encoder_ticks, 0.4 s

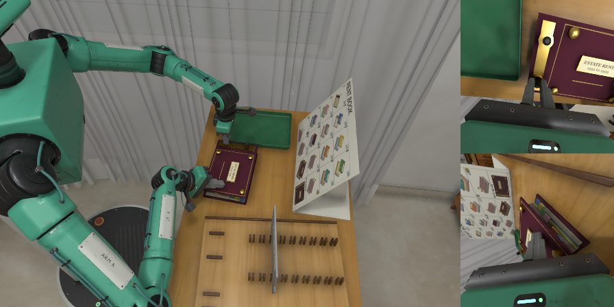R joints 36 40 -76 125 -9 -76 -14, 522 -111 65, 81 11 -57, -57 -8 -82, 0. L joints 60 22 -69 92 63 -98 36, 587 67 84, -1 0 -100, -44 -90 1, 12. Torso joints 673. Base. Camera 437 -737 1014, 12 61 -78, 97 -23 -3
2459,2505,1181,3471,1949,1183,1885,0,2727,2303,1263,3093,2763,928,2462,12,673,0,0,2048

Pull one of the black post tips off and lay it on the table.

2459,2505,1181,3470,1949,1184,1885,0,2737,2304,1271,3102,2773,912,2466,0,673,0,0,2048
